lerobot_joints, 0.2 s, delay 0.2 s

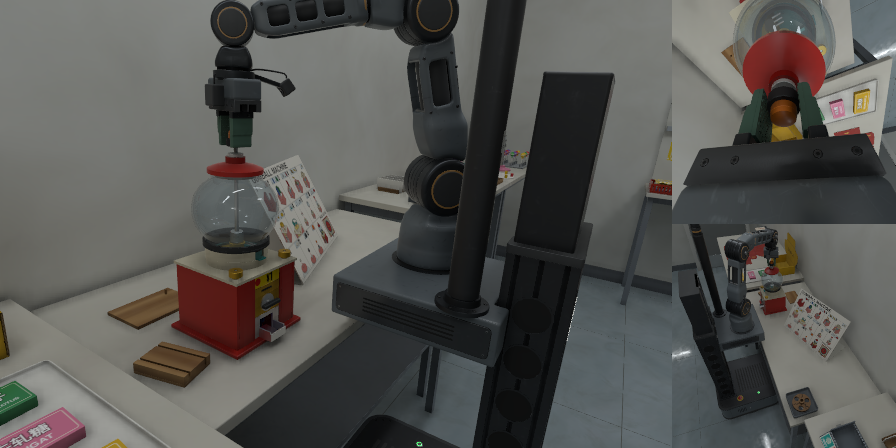R joints -43 6 98 0 77 -30, 353 274 376, 0 -1 -100, -96 29 0, 31. Torso joints 475. Base. Camera -221 855 464, 50 -82 -29, -85 -53 5
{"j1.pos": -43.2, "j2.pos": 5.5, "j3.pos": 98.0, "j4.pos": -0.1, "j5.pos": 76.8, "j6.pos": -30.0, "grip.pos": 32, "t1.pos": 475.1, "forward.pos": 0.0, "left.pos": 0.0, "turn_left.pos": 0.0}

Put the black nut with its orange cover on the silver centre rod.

{"j1.pos": -43.2, "j2.pos": 5.7, "j3.pos": 99.0, "j4.pos": -0.1, "j5.pos": 75.6, "j6.pos": -30.0, "grip.pos": 0, "t1.pos": 475.2, "forward.pos": 0.1, "left.pos": 0.0, "turn_left.pos": 0.0}
